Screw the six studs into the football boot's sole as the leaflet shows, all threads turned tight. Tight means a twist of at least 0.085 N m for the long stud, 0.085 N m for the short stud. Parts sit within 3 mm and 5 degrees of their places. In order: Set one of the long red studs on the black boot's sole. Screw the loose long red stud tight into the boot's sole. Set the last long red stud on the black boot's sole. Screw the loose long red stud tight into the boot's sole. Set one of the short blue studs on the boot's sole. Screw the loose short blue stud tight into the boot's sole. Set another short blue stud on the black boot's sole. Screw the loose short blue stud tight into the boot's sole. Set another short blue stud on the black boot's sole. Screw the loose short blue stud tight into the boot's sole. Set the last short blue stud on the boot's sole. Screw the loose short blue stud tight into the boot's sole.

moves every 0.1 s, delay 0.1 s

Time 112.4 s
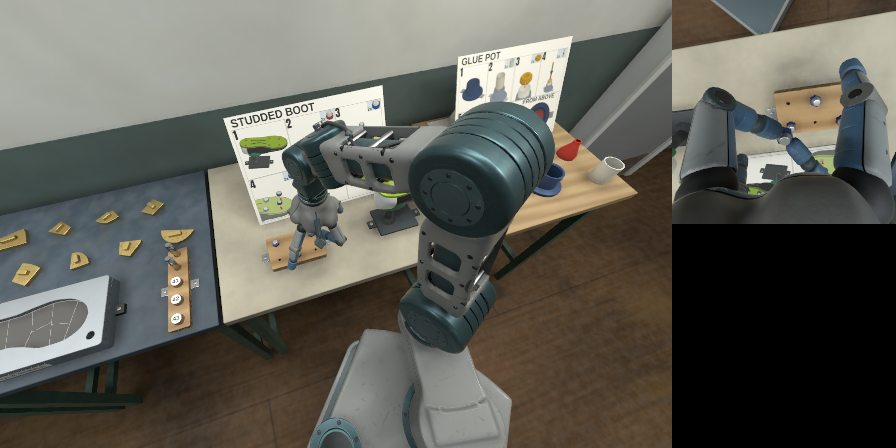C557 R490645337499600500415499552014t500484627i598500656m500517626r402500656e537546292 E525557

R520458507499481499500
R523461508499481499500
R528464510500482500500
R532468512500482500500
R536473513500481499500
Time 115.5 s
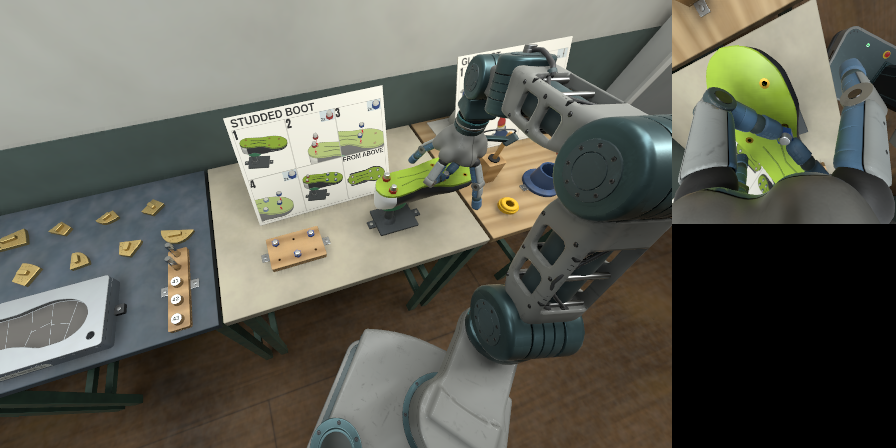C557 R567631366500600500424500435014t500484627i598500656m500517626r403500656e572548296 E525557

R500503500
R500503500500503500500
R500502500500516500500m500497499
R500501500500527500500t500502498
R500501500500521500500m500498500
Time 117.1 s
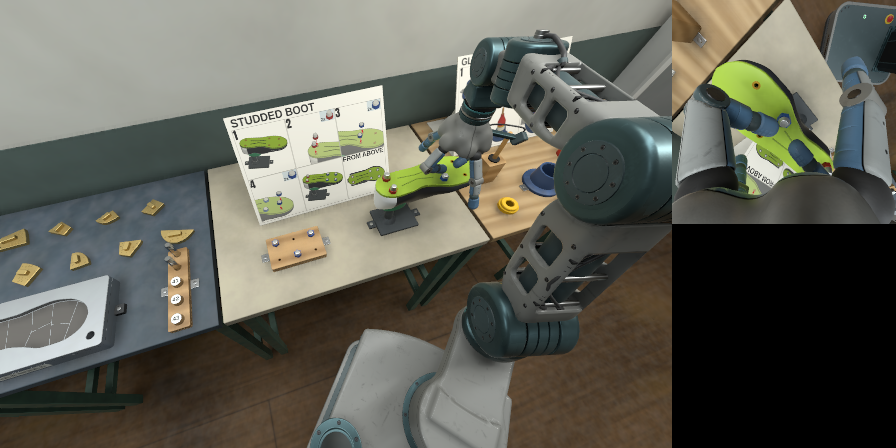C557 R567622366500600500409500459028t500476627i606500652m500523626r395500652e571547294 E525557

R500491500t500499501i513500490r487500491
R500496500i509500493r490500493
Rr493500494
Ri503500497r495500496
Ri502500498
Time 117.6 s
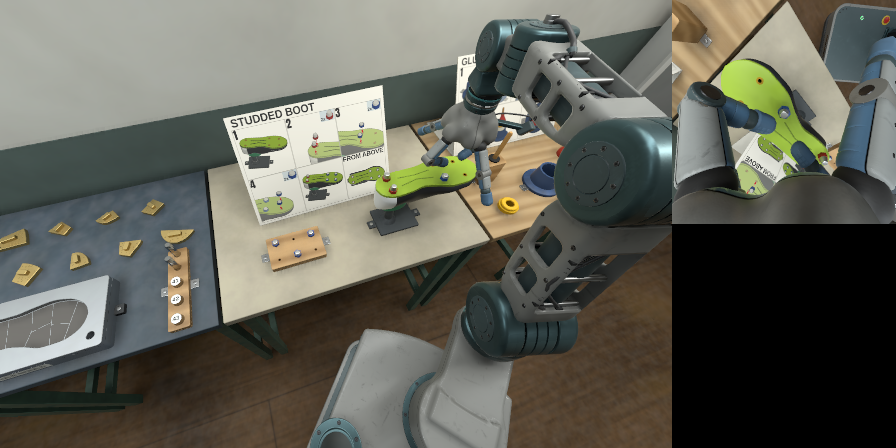C557 R567618366500600500409500459031t500475628i622500640m500525627r378500640e570547294 E525557

Rt500498503i499500500m500503504r500500499
Rt500485518i492500506m500516519r507500506
Rt500464529i481500513m500541531r518500513
Rt500443526i475500516m500556527r526500516
Rt500450514i477500514m500550515r524500514
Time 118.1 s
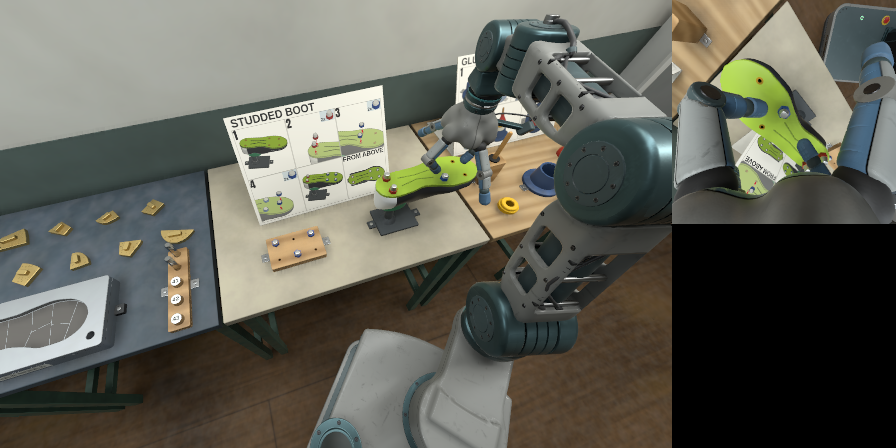C557 R567619366500600500409500459097t500441656i609500649m500558656r391500649e570547294 E525557

Rt500469502i485500508
Rt500485498m500518498
Rt500494498
hold
R500500500500496500500t500511499i488500500m500489499r512500500
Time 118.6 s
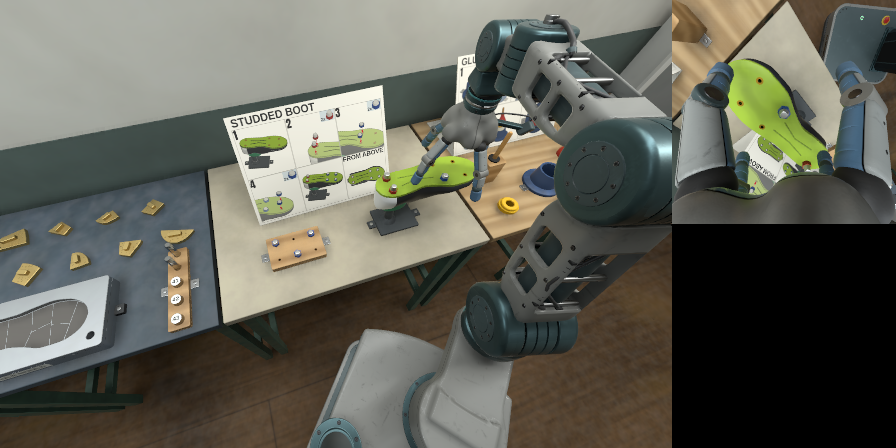C557 R567618366500600500409500459160t500407658i594500657m500592658r406500658e570547294 E525557

R501501500500489500500t500512500i488500500m500488500r512500500
R501501500500484500500t500512500i488500500m500489500
R500500500500483500500t500511499i489500499m500489499r510500499
R500500500500483500500t500512500i489500500m500489500r511500500
R500500500500483500500t500512500i489500500m500489500r511500500
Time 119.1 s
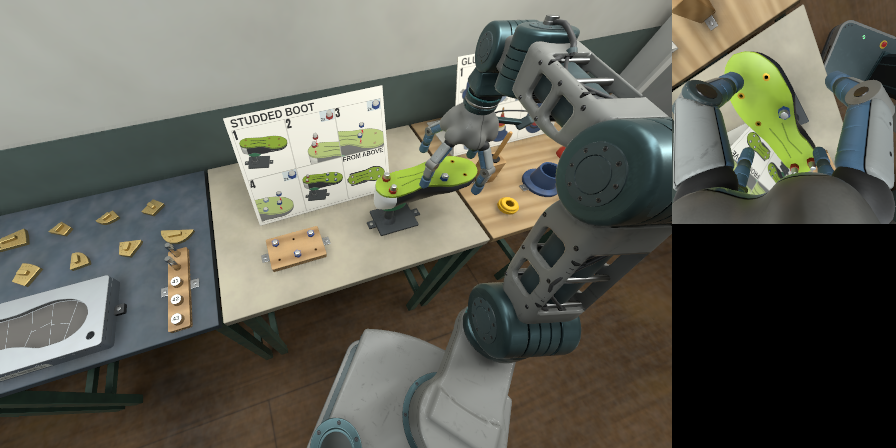C557 R567619366500600500424500435127t500428657i575500657m500574658r425500658e571547294 E525557

R501500500500483500500t500513500i488500500m500488500r511500500
R500500500500482500500t500512500i488500500m500489500r511500500
R500500500500482500500t500512500i488500500m500489500r511500500
R500500500500483500500t500512500i488500500m500489500r511500500
R500500499500483500500t500512500i488500500m500488500r511500500
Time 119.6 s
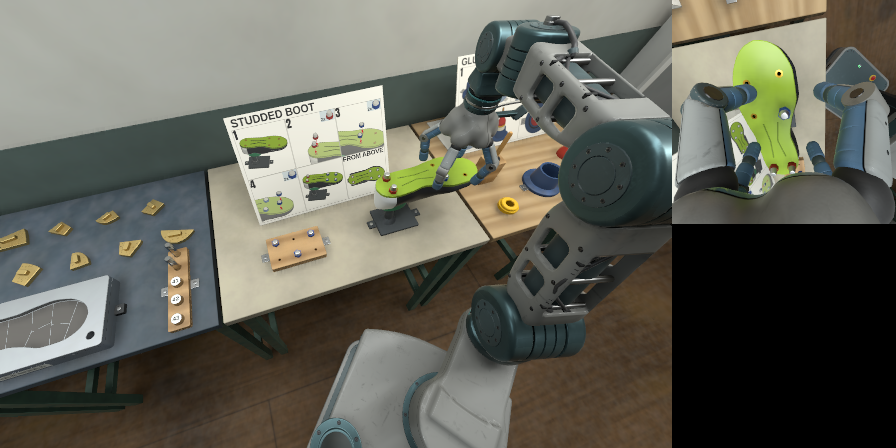C557 R567619366500600500446500416096t500444657i560500658m500560658r438500658e572547294 E525557

R500500499500483500500t500512500i488500500m500488500r511500500
R500500500500483500500t500512500i488500500m500488500r512500500
R500500500500483500500t500512500i488500500m500488500r512500500
R500500500500483500500t500512500i488500500m500487500r512500500
R500499500500483500500t500512500i487500500m500487500r513500500
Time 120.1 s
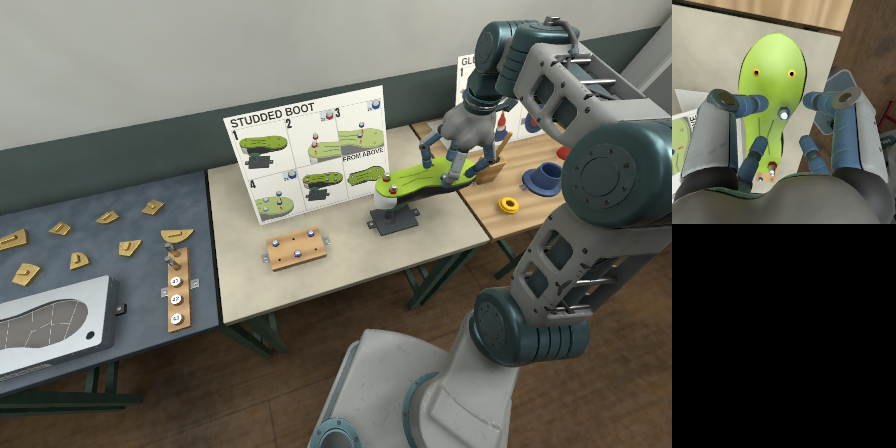C557 R567619365500600500475500403060t500463658i543500658m500542658r455500658e573548294 E525557

R500499500500487501500t500512500i487500500m500487500r513500500
R500500500500493501500t500505500i487500500m500487500r513500500
Rt500505500i492500500m500494500r513500500
R500500500i494500500m500494500r506500500
Rt500505500i494500500m500494500r506500500
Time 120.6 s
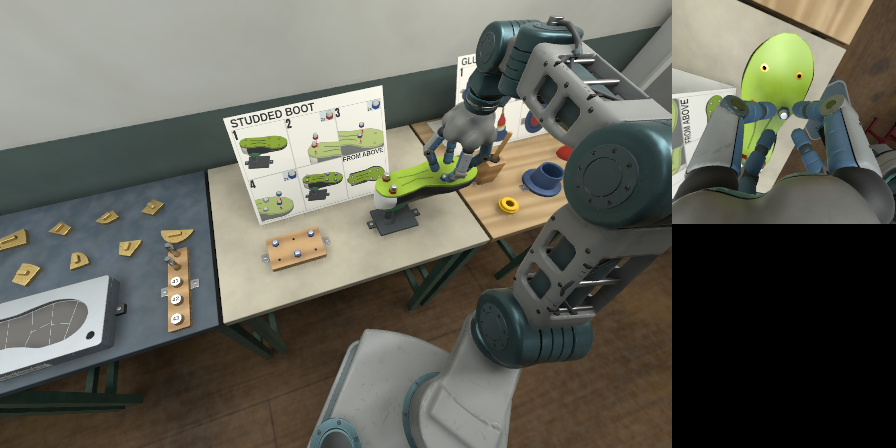C557 R567619365500600500487500401035t500474658i527500658m500528658r472500658e574548294 E525557

Rt500502500i497500499m500496499r503500499
Rt500505498i492500497m500492497r509500497
Rt500502499i497500499m500497499r504500499
R500503500t500504499i493500498m500493498r507500498
R500510500t500500501i501500500m500500501r499500500
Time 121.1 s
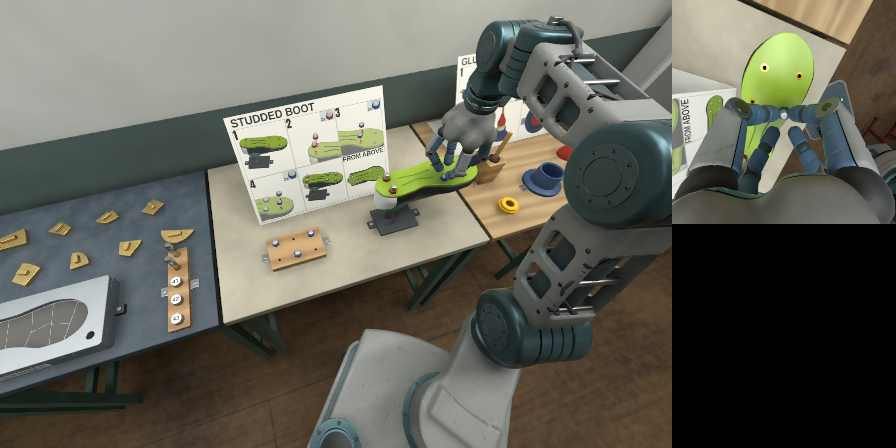C557 R567619366500600500487500401022t500479656i520500656m500520656r479500656e574548294 E525557

R500514500t500503499i496500498m500496498r504500498
R500513500t500498501i503500502m500504502r497500502
R500509500t500504501i499500502m500498502r501500502
R500506499t500503501m500499502r501500502
Rt500504500i497500500m500496500r504500500
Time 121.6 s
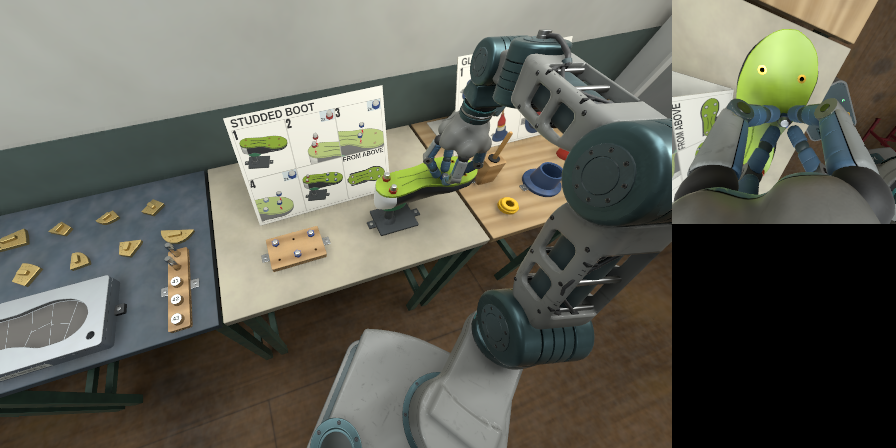C557 R567625365500600500487500401018t500482658i520500657m500519658r480500658e574548295 E525557

Rt500506500i495500500m500494500r505500500
R500500500t500501500i500500499m500494500r505500500
Rt500502498i497500498m500496498r503500498
Rt500505497i492500496m500492495r508500496
R501501500500504500500t500505497i492500497m500494495r506500496
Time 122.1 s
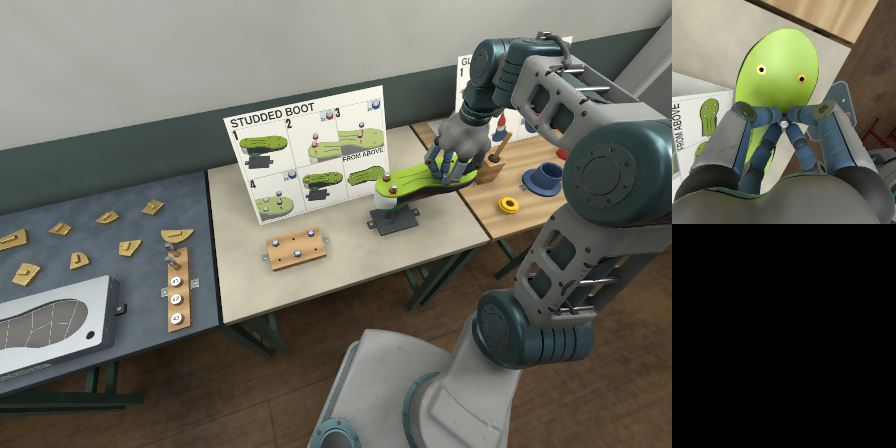C557 R567625365500600500487500401015t500483657i519500657m500517658r482500658e574548295 E525557

R501500500500523499500t500504498i495500498m500495497r504500497
R500500500500544499500
R500500500500555500500r505500497
R500500500500557500500t500504498i495500498m500494497r506500498
R500499500500558500500t500505498i494500497m500493496r507500497
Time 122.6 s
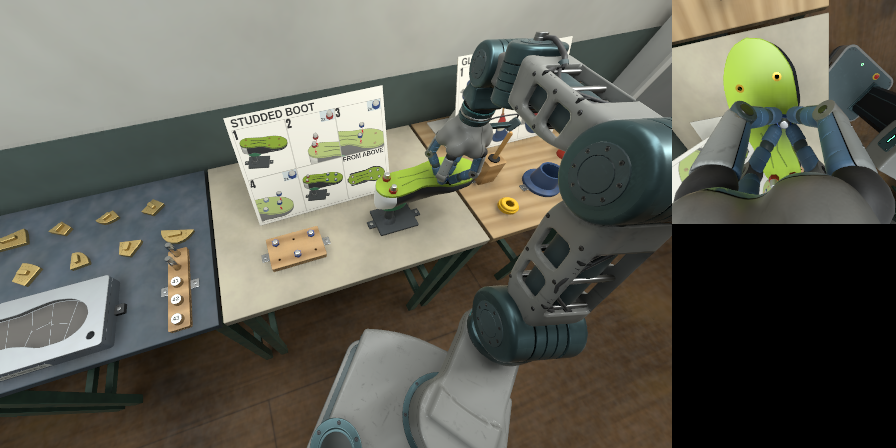C557 R567625365500600500425500434014t500483657i518500657m500517657r482500657e572548295 E525557

R500499500500558500500i493500497m500492496
R500500500500558500500
R500500500500557500500
R500500500500557500500
R500500500500557500500
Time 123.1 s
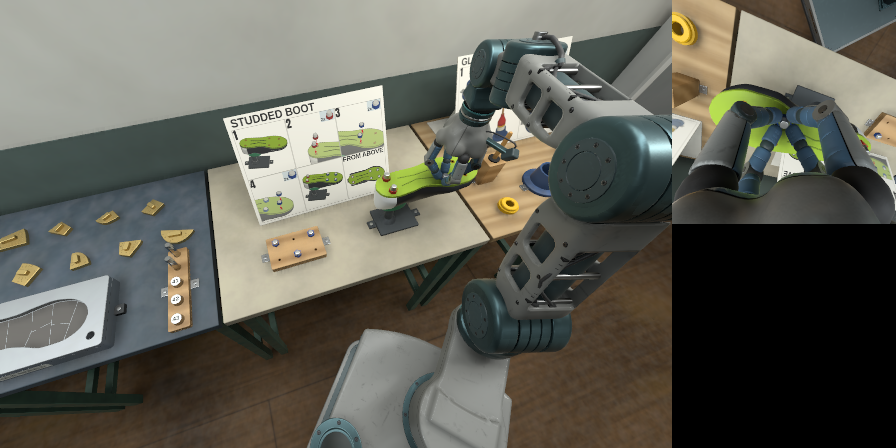C557 R567625366500600500405500532014t500483657i518500657m500517657r483500657e568547294 E525557

R500499500500558500500
R500499500500558500500
R500500500500557500500
R500500500500557500500
R500500500500557500500
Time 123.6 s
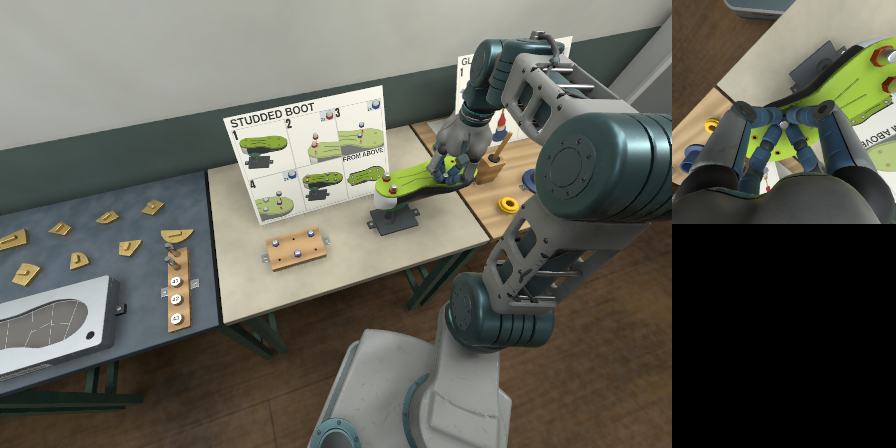C557 R567625366500600500479500598014t500483657i518500657m500517657r483500657e564546295 E525557

R500500500500557500500
R500500500500557500500
R500500500500558500500
R500499500500558500500
R500499500500557500500
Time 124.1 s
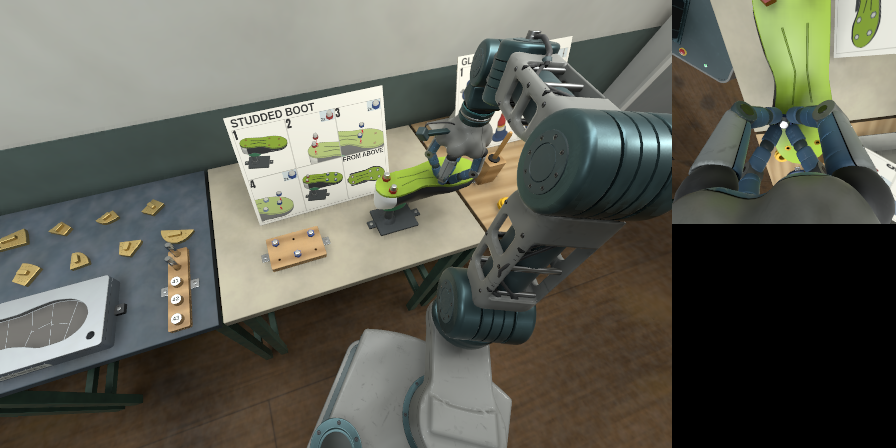C557 R567625365500600500574500568014t500483657i518500657m500517657r483500657e559546295 E525557

R500500500500557500500
R500500500500557500500
R500499500500558500500
R500499500500558500500
R500500500500557499500
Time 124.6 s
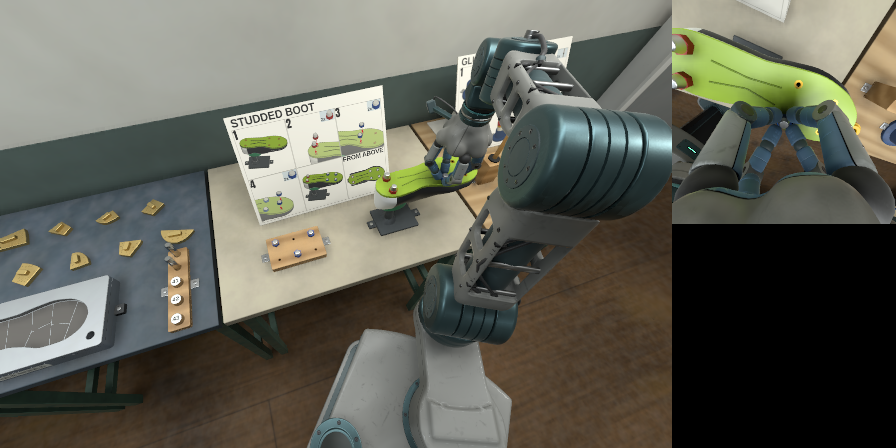C557 R567625365500600500596500471014t500483657i518500657m500517657r483500657e554546296 E525557

R500500500500557499500
R500500500500557500500
R500500500500558500500
R500499500500558499500
R500499500500554499500t500504498i495500498m500495498r505500498
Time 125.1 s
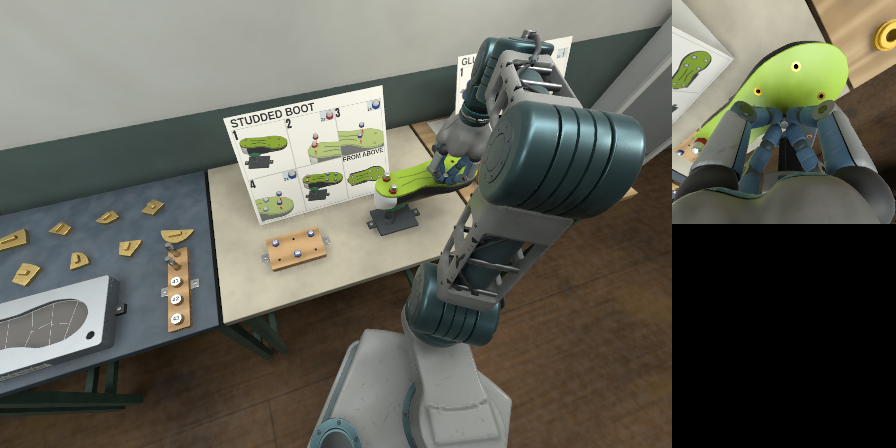C557 R567625365500600500524500403014t500483657i518500657m500517657r483500657e549547297 E525557

R500500500500539500500t500501499i498500499m500498499r502500499
R500500500500522500500t500499500i501500500m500501500r499500500
R500500500500509500500t500497500i503500500m500503500r497500500
Rt500496500i504500500m500504500r496500500
hold
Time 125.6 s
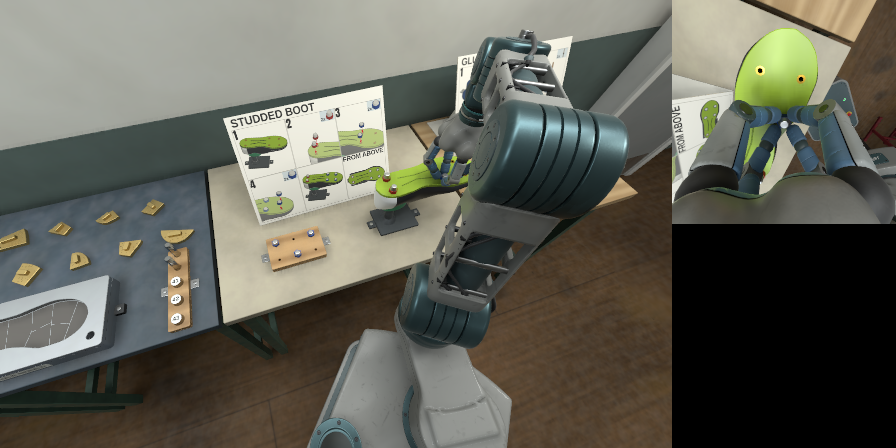C557 R567625365500600500485500401020t500481657i520500657m500519657r480500657e548547297 E525557

Rt500497500i501500500r498500500
Rm500502500
R500499500500488500500i500500501
R500499500500466500500i501500500r499500500
R501500500500449500500
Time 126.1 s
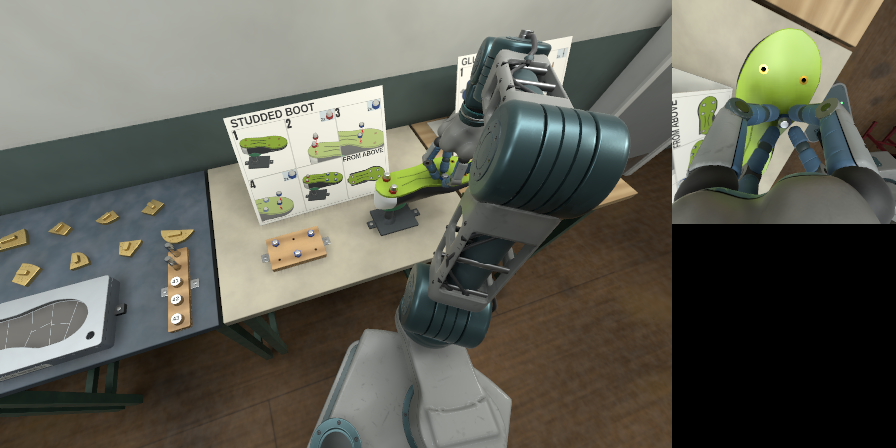C557 R567625365500600500507500400025t500478657i522500658m500522657r478500657e548547297 E525557

R501500500500443500500
R500500500500442500500
R500500500500442500500
R500500500500443500500
R500500500500443501500
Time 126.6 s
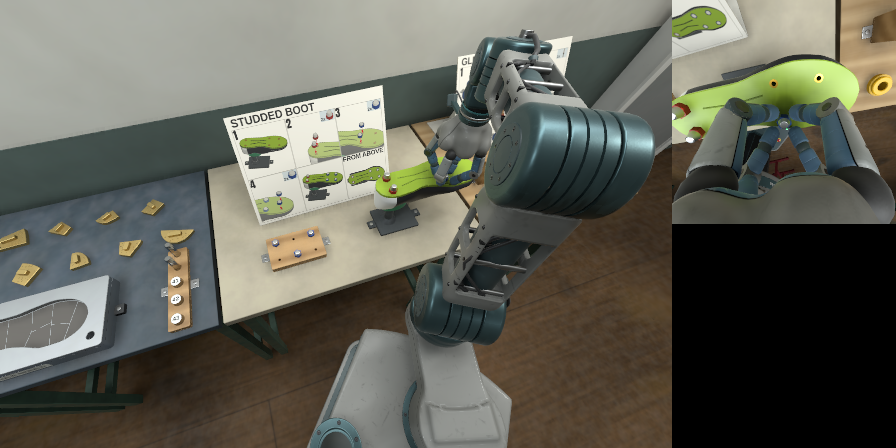C557 R567625366501600500589499455026t500478657i523500657m500522657r477500657e552546296 E525557

R500500500500443501500
R500500499500443500500
R500500499500443500500
R500500500500442500500
R501500500500442501500
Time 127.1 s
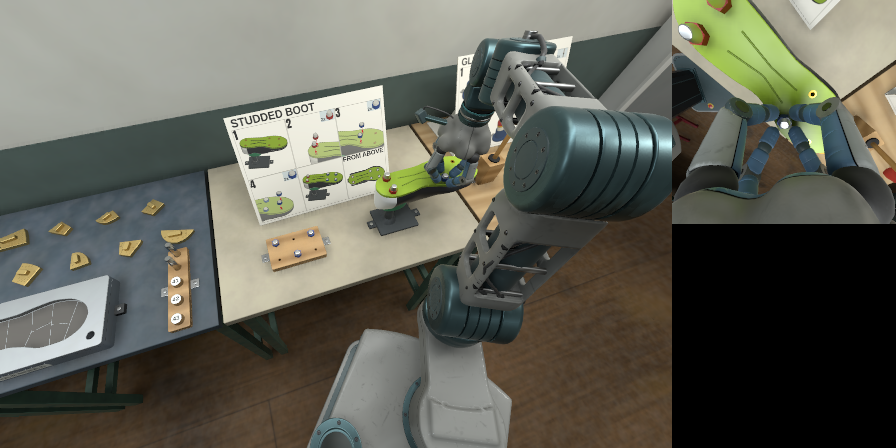C557 R567625365501600500585499553026t500478657i523500657m500522657r477500657e557546295 E525557

R500500500500443500500
R500499500500443500500
R500500500499443500500
R501500500499443500500
R500500500500443500500
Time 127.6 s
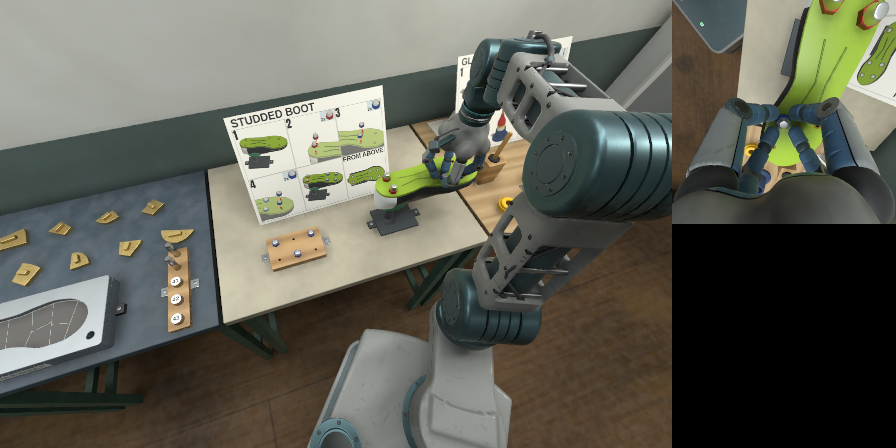C557 R567625365500600500497500600026t500478657i523500657m500522657r477500657e562546295 E525557

R500500500500443500500
R500500500500443500500
R500500500500442500500
R500500500500442500500
R500500500500443500500
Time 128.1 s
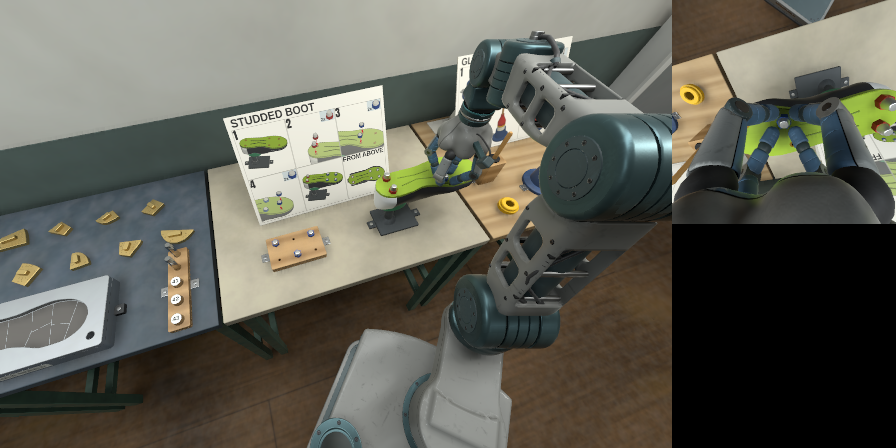C557 R567625366500600500412500548026t500478657i523500657m500522657r477500657e567547295 E525557

R500500500500443500500
R500500500500443500500
R500500500500443500500
R500500500500443500500
R500499500500442500500
